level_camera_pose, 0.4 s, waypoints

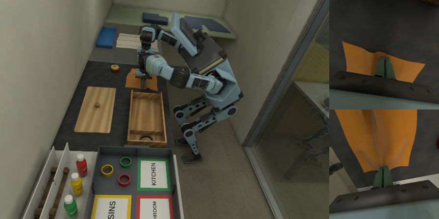R -40 796 1516, 0 100 -1, -100 0 -6, 2. L -32 860 1304, 0 100 0, -100 0 -5, 3. Base. Camera 874, 9 62 78, 99 -14 0
R490699629500600499400500494002 L492715576500600500400500495003 B500500500

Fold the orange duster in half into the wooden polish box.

R490698629500600500400500494004 L492715576500600500400500495000
